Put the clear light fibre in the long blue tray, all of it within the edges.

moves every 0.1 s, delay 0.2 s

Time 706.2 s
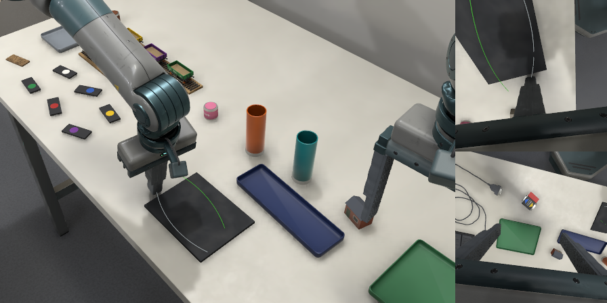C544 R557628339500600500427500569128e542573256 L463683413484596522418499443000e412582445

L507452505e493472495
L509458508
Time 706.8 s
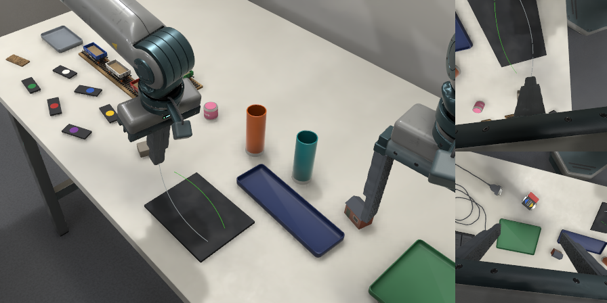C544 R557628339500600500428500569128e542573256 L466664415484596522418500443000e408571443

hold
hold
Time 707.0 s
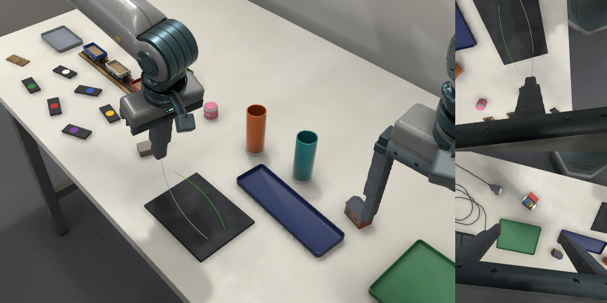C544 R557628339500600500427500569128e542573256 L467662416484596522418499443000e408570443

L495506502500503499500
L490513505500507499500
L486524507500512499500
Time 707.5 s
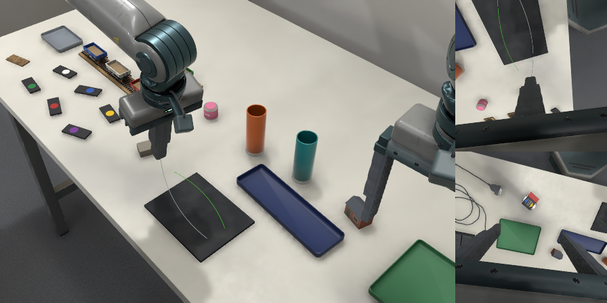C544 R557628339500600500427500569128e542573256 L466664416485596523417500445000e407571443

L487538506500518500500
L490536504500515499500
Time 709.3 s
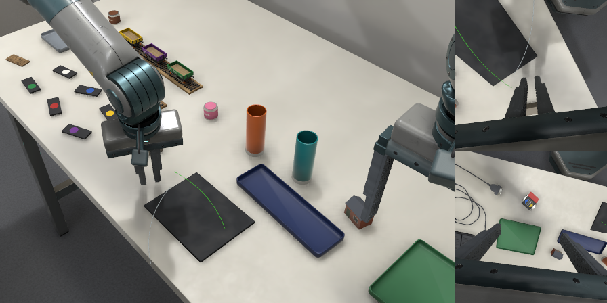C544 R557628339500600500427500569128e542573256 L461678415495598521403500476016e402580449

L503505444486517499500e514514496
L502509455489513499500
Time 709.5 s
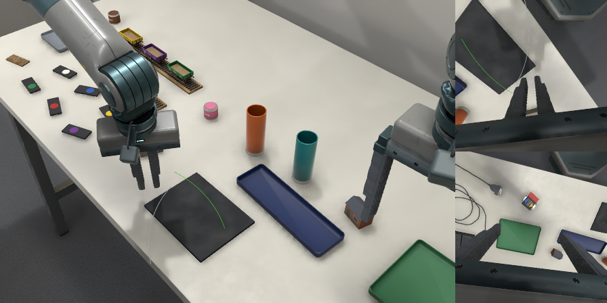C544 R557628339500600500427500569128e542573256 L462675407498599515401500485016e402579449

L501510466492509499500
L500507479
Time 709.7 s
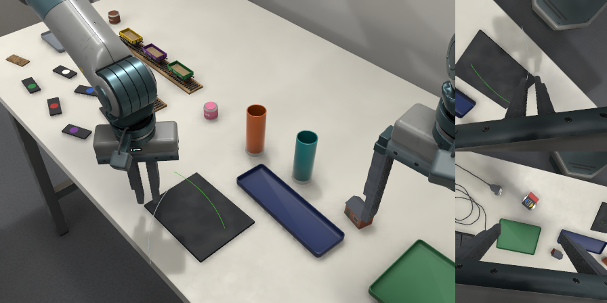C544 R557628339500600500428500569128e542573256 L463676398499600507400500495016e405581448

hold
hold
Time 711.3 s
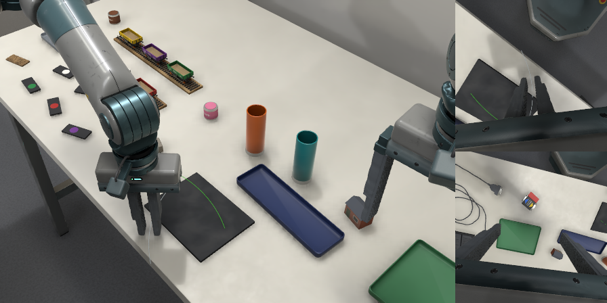C544 R557628339500600500428500569128e542573256 L463685389499600500400499502016e409589447

L498500500500499500484
hold
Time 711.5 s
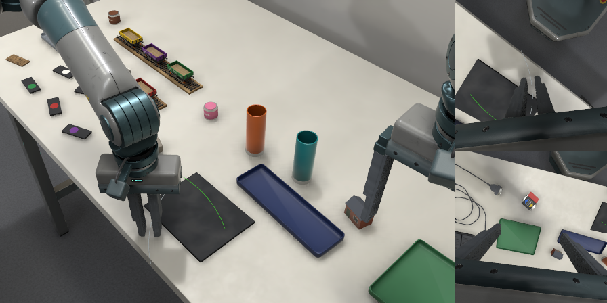C544 R557628339500600500427500569128e542573256 L463686389500600500400500502016e409589447

hold
L499499500
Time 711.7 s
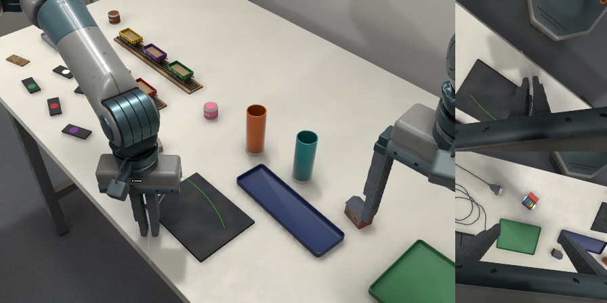C544 R557628339500600500427500569128e542573256 L463686389500600500400500502000e409590447

L499498500
L500492500
L500485501
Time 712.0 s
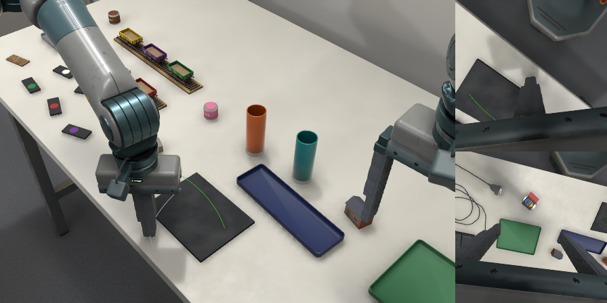C544 R557628339500600500427500569128e542573256 L463686389499600500400499502000e409590447

L504473502500499499500
L509464505500497499500
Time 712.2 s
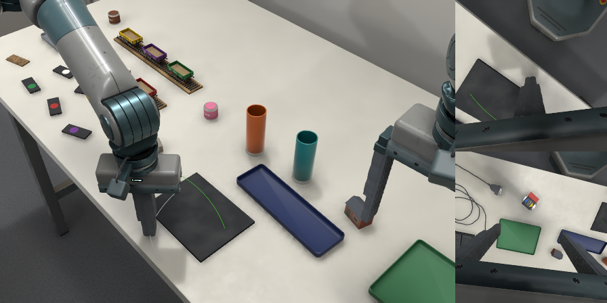C544 R557628339500600500427500569128e542573256 L463685389499600500400499501000e409589447

L519460508500492500500e499475495
L526462512500488500500
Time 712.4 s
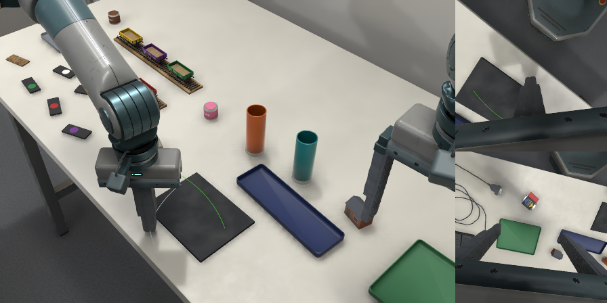C544 R557628339500600500427500569128e542573256 L464681389500600500400500501000e409588447

L530470513500487500500
L527479512500488500500
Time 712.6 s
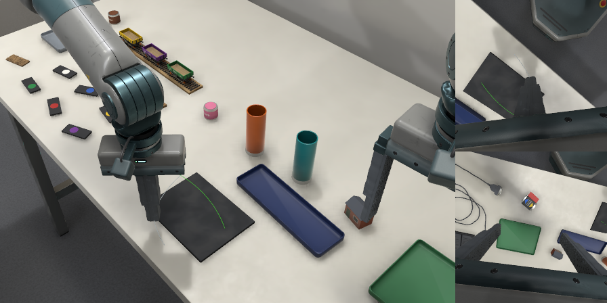C544 R557628339500600500428500569128e542573256 L467675391500600500400500497000e408584447

L518489508
hold
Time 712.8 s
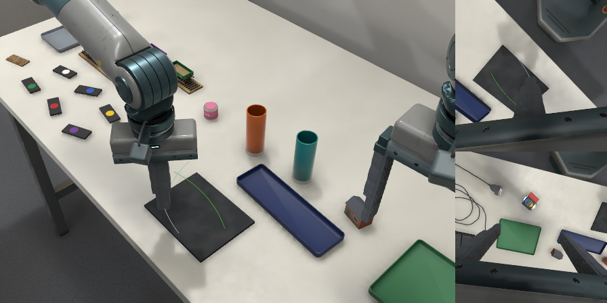C544 R557628339500600500428500569128e542573256 L472670393500600500401500490000e409580446

hold
hold
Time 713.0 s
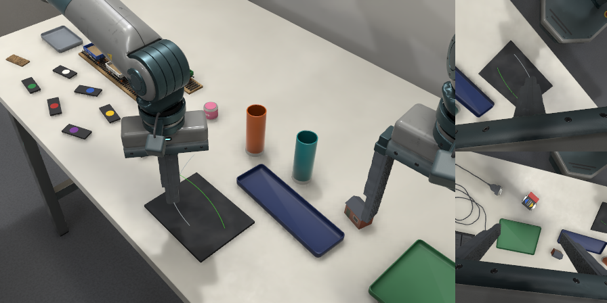C544 R557628339500600500428500569128e542573256 L474669394499600500401499486000e410580445

L499499500
hold
L500499500
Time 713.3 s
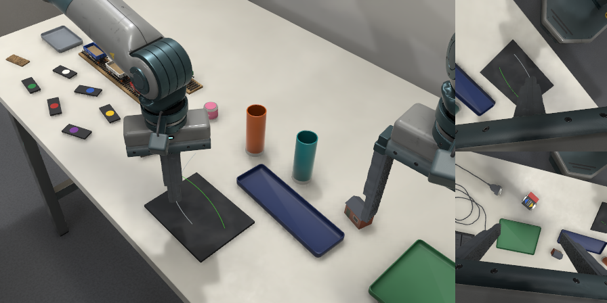C544 R557628339500600500427500569128e542573256 L475668394499600500401499485000e410579444

L507499500500497500500
L517499500500494500500
L530499500499489499500
L541500501499484499500
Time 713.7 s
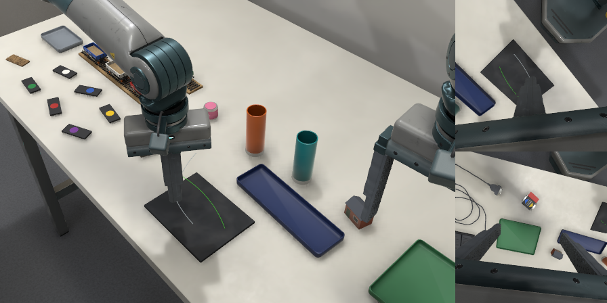C544 R557628339500600500427500569128e542573256 L476668394500600500401500484000e411579444

L551501501499480499500
L558502501499477499500
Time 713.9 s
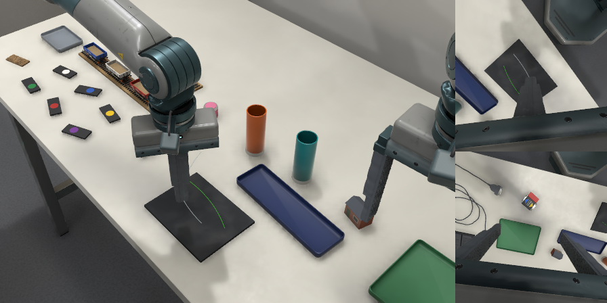C544 R557628339500600500428500569128e542573256 L480668394499600500402499480000e413580443

L562503501499476498500
L563504501499475498500
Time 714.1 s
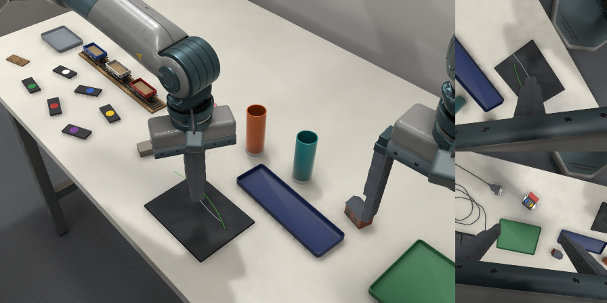C544 R557628339500600500428500569128e542573256 L487668395500600499405499470000e417581440

L564506502499475498500
L563508502499475498500
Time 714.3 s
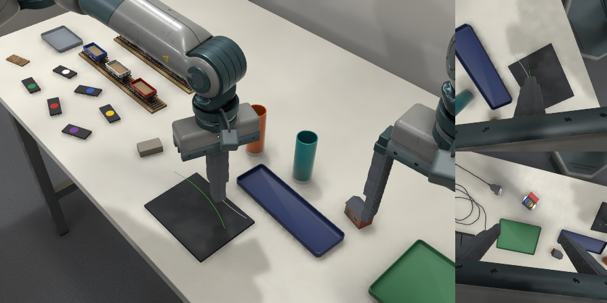C544 R557628339500600500428500569128e542573256 L497669395500600498409499458000e423583436

L558511501499478498500
L551512501500482498500
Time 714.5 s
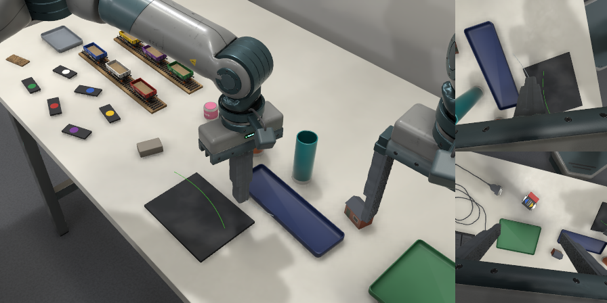C544 R557628339500600500428500569128e542573256 L507670395501600497416499446000e430586431

L540512501500489498500
L529510501
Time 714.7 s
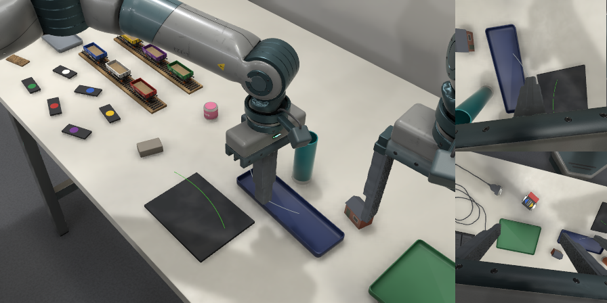C544 R557628339500600500428500569128e542573256 L517671396501600497423499436000e436589425

L517506501
L508503501501499498500
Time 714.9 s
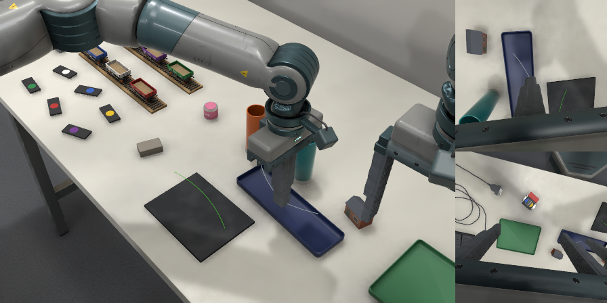C544 R557628339500600500428500569128e542573256 L524674396502600496429499430000e441592419

hold
hold
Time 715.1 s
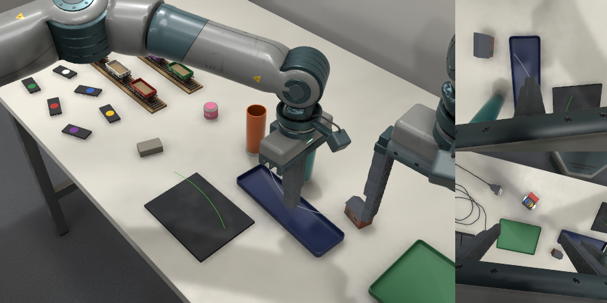C544 R557628339500600500428500569128e542573256 L528675396502600496430499429000e443595416

hold
hold
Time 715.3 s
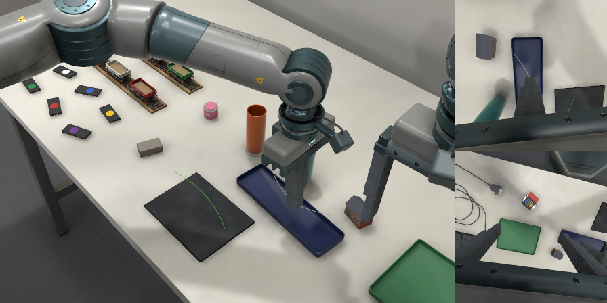C544 R557628339500600500428500569128e542573256 L528675396503600497430500429000e443595415

L499507499500500500500
L499515499
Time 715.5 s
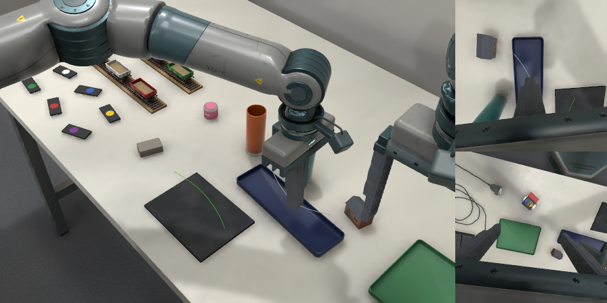C544 R557628339500600500427500569128e542573256 L529675396503600497430500428000e443595415

L499521499
L499521499
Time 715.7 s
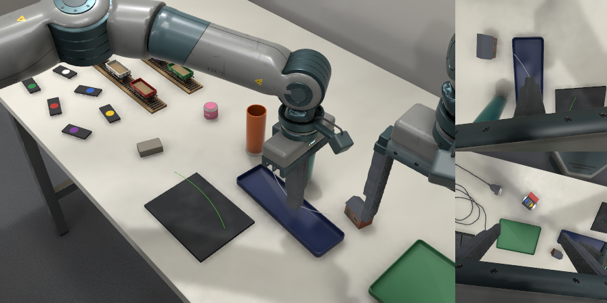C544 R557628339500600500427500569128e542573256 L529676396503600497430500428000e443595415

L499517499
L499513499
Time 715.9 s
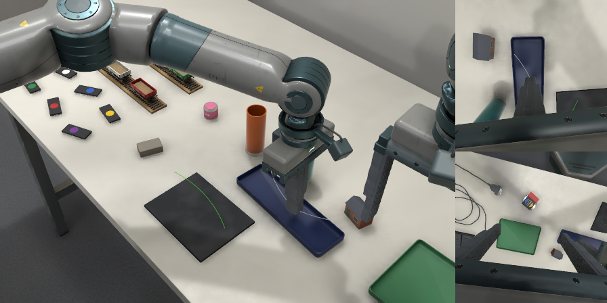C544 R557628339500600500428500569128e542573256 L529680396503600497430500428000e444597415

hold
L498504500
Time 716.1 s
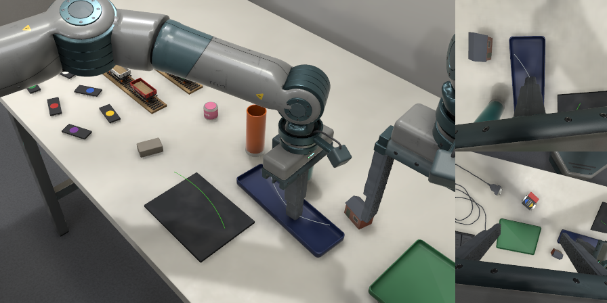C544 R557628339500600500428500569128e542573256 L529683396503600497430500428000e444599415

hold
hold
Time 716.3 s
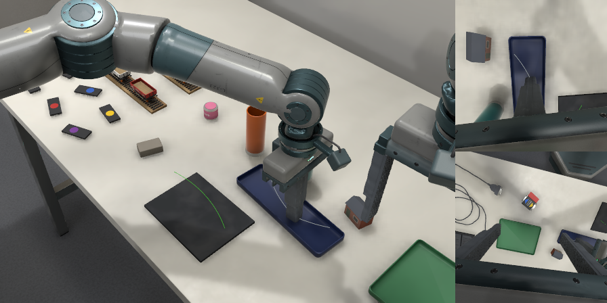C544 R557628339500600500428500569128e542573256 L529684396503600497430500428000e444600415

hold
L498499500500500500513
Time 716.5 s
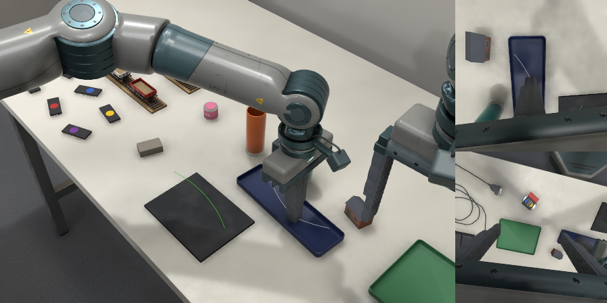C544 R557628339500600500427500569128e542573256 L529684396503600497430500428000e444600415

hold
hold
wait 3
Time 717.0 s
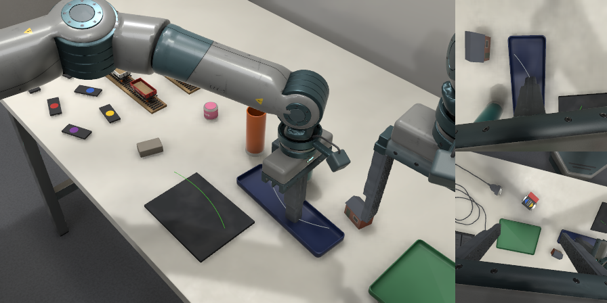C544 R557628339500600500427500569128e542573256 L529685396503600497430500428000e444600415

hold
hold
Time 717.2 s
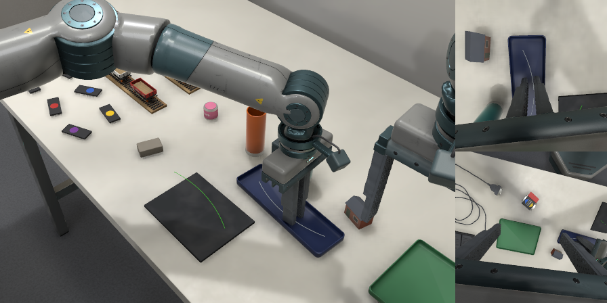C544 R557628339500600500428500569128e542573256 L529685396503600497430500428013e444600415

L499497500500500500504
L499496500
L499491500
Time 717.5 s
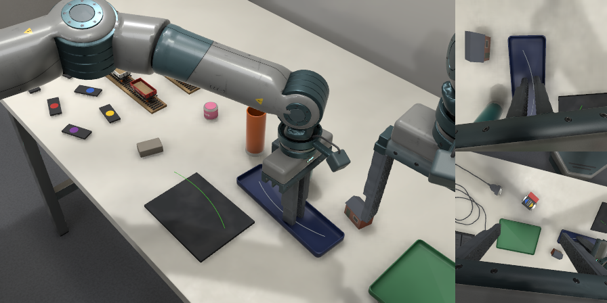C544 R557628339500600500428500569128e542573256 L529685396503600497430500428013e444600415

L498484500
L498472500e501483497
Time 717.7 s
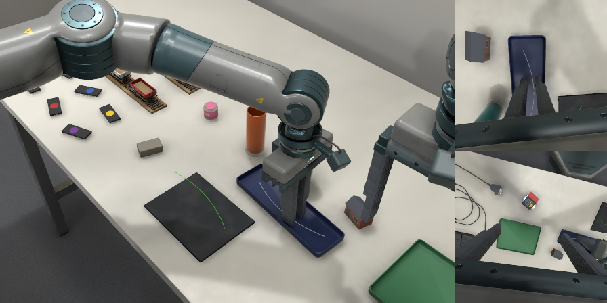C544 R557628339500600500428500569128e542573256 L529684396503600497430500428017e444600415

L498460500500500500533
L499450500
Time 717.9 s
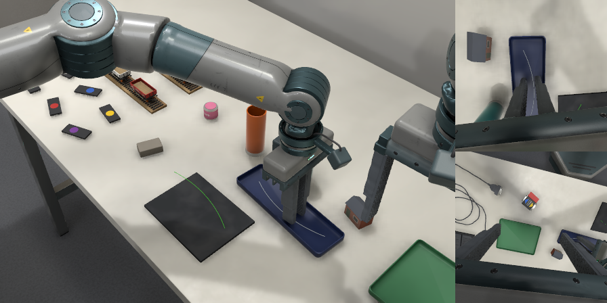C544 R557628339500600500428500569128e542573256 L529683396503600497430500429017e444599415

L499447500
L498453500
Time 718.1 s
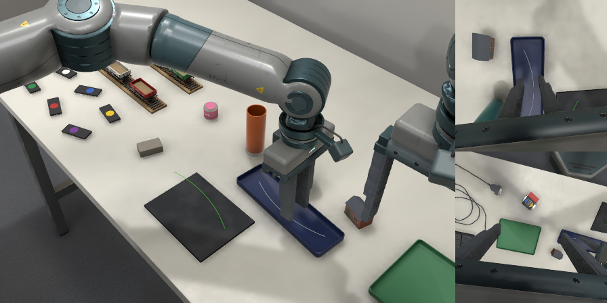C544 R557628339500600500427500569128e542573256 L529678396503600497430500428046e444596415

L498463500
L498477500
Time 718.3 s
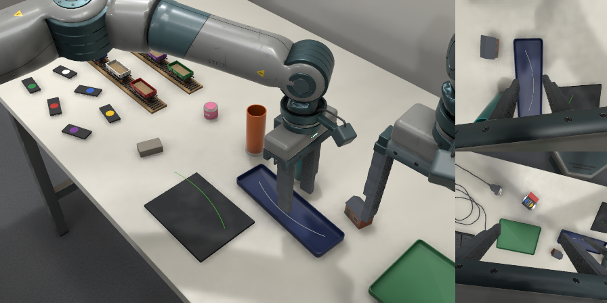C544 R557628339500600500427500569128e542573256 L529670396503600497430500429050e444591414

hold
hold
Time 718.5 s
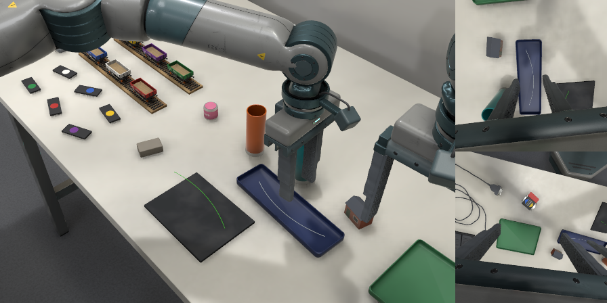C544 R557628339500600500428500569128e542573256 L529663396503600497430500428050e443587414

hold
hold
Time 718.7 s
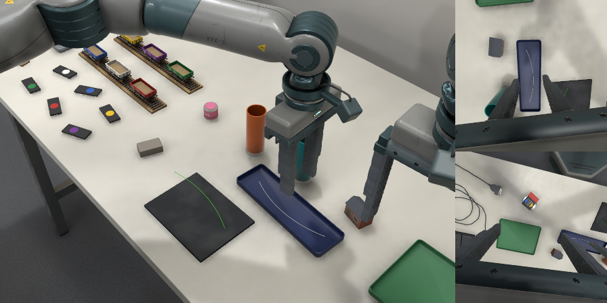C544 R557628339500600500428500569128e542573256 L529660396503600497430500428050e443586414

hold
hold
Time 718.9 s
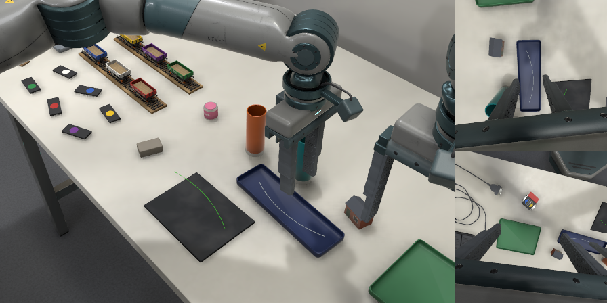C544 R557628339500600500428500569128e542573256 L529660396503600497430500428050e443586414

hold
hold
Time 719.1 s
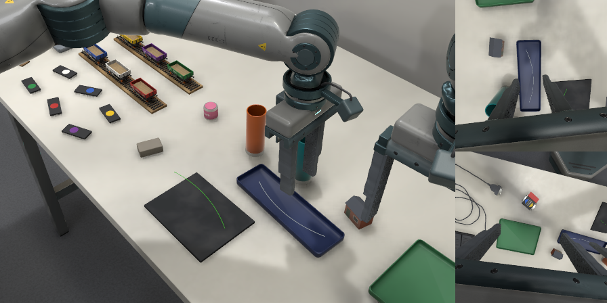C544 R557628339500600500427500569128e542573256 L529660396503600497430500429050e443586414

hold
hold
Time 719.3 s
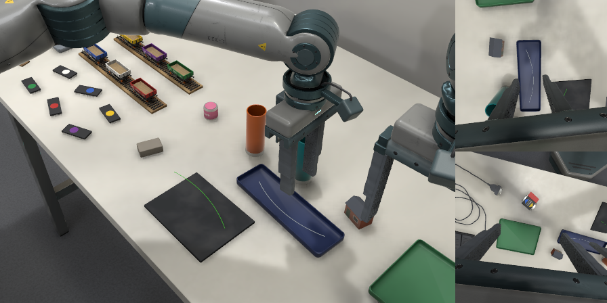C544 R557628339500600500427500569128e542573256 L529660396503600497430500429050e443586414

hold
hold
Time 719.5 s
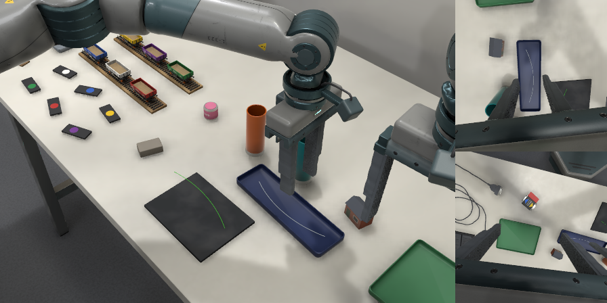C544 R557628339500600500427500569128e542573256 L529660396503600497430500429050e443586414

done
